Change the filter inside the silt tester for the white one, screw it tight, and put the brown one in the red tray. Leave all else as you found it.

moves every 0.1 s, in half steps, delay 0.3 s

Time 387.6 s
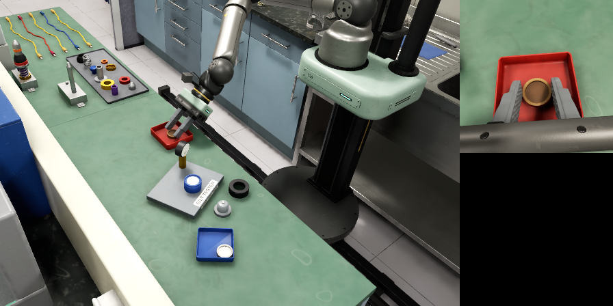C540 R473688491441565452437500577036e530615600

R502496501
R506480505
R512462508
R519452503498508496500
R525450495498514490500
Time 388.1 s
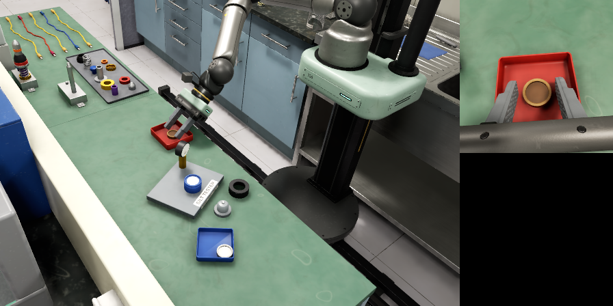C540 R473688491441565452437500577046e530614600

R532462478500518487500e480482480
R537474463500520487500e469500466
R539484454499522483500e462512452
R540490450498526480500e456516441
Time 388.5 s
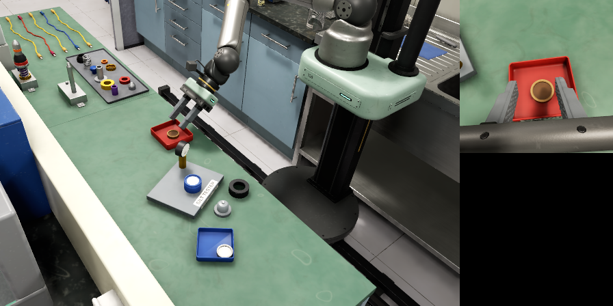C540 R478678492441567455441503581046e530606601

R541496443500528482500e450524426
R546498437500530482500e448526411
R550500429500530479500e449528399
R551502422500528479500e456534389
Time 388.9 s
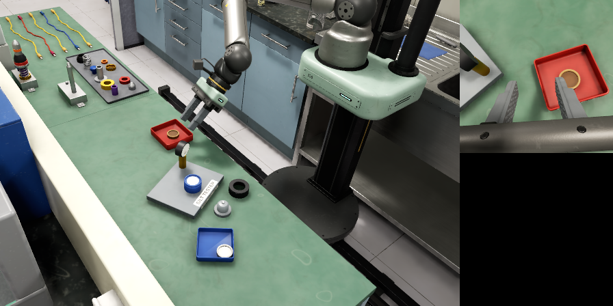C540 R486674482443574464457510590046e522608591

R547502417500528482500e461532385
R543502416500528482497e470526385
R539502415498528480500e480520385
R533502415498528480497e483492388
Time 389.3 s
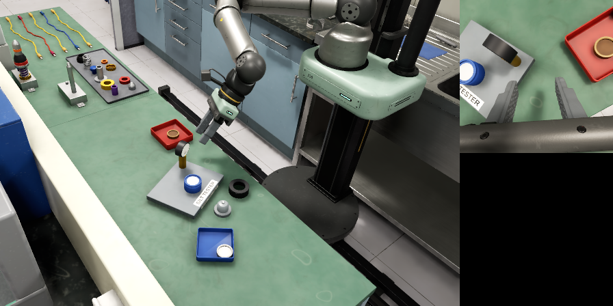C540 R497674467449583477480515597046e511615569

R527502413498528480500
R523500409498528480500
R517500409498528480500e505494399
R513500408498528480500e510486398
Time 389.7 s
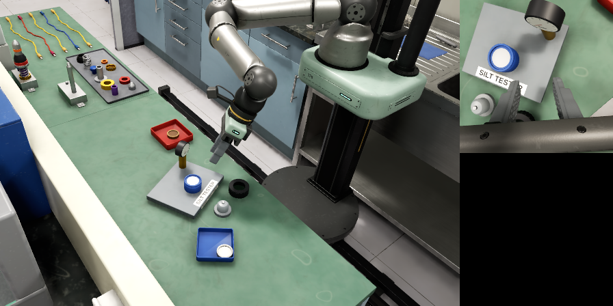C540 R506674448458590487504517599040e506617543

R508500407499528483500
R503500408499528483500
R500502413498528480500e529510414
R501504419498528480500e532514422
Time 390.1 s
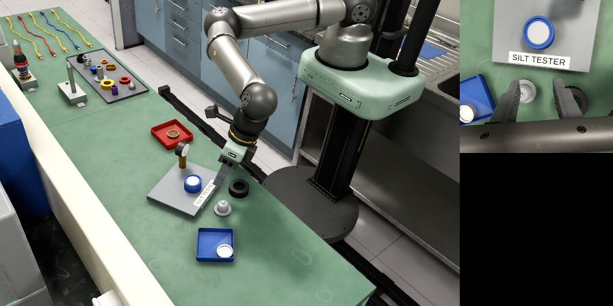C540 R510675428470595494529514595040e507616519

R503508429497526482500e531510429
R503510434497526482500e532506438
R499516439497524485500e535508438
R500522442499518489500e539508439
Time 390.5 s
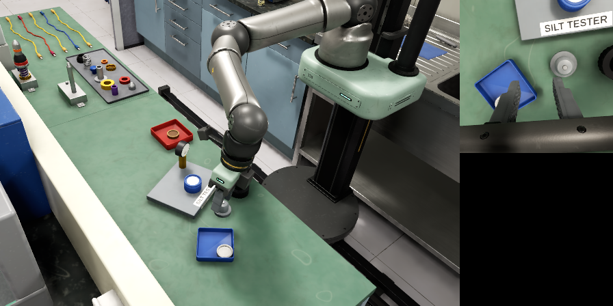C540 R511675408484599500551509586040e513617499

R501528459499514492500
R500528476498512493500
R498520490
hold
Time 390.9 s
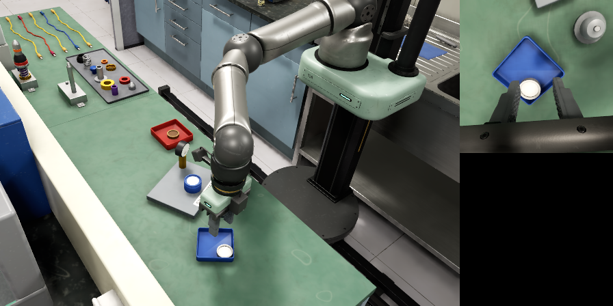C540 R511679394496600501566502575040e522618484

hold
hold
R499516502
R499534502
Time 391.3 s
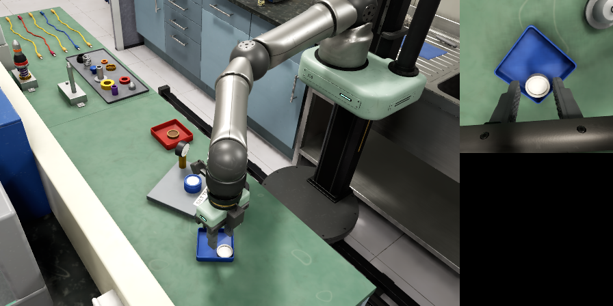C540 R512683391500600500570500572040e525620480

R499534502
R500524500
R503514497
R507508495
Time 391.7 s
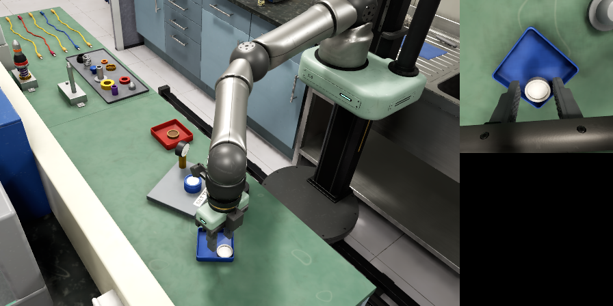C540 R511687391500600500570500572040e525621480

Re504508495
hold
hold
hold
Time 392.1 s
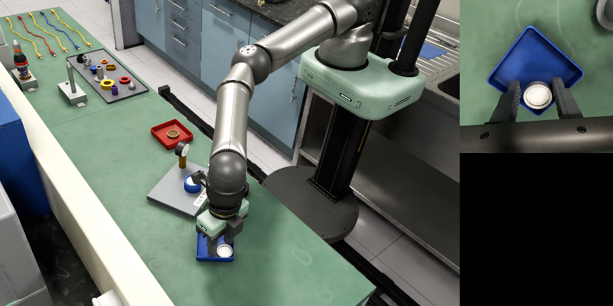C540 R512690390500600500569500572040e526623480

R498500499500500500497
hold
R500500500500500500497
hold
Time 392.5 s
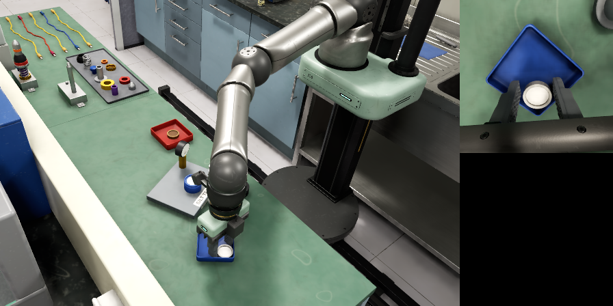C540 R512690390500600500570500572040e526624480

R500500500500500500497
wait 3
R496496505
R492492509
R489492509
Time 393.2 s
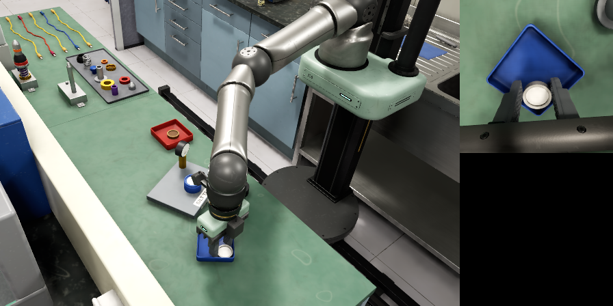C540 R512690390500600500569500572035e526624479

R491494508
R496496505
hold
hold
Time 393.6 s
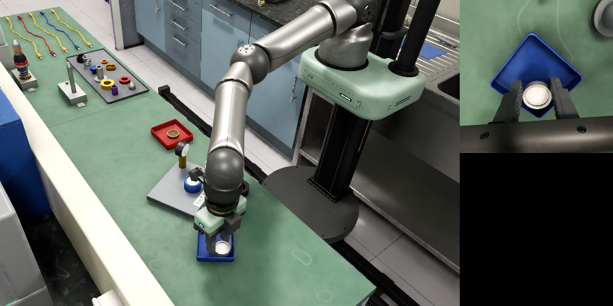C540 R510689392500600500570500572034e525623481

R495486512500494500500
R489472522500486500500
R485472530500480500500e478496532
R486480532500478500500
